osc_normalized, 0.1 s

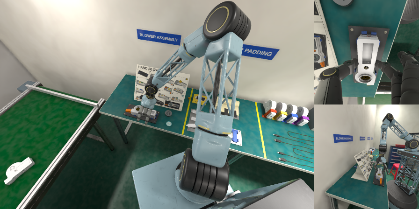R 610 49 879, 10 17 -98, -81 59 2, 42, tips 0 -34 175, 30 95 176, 0 31 177, -30 95 176. Camera 11 178 1715, 59 -21 -78, -33 -94 0

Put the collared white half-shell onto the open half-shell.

[0.000, 0.000, 0.000, 0.000, 0.000, 0.000, 0.64, 0.000, 0.000, 0.000, 0.000, 0.000, 0.000, 0.000, 0.000, 0.000, 0.000, 0.000, 0.000]
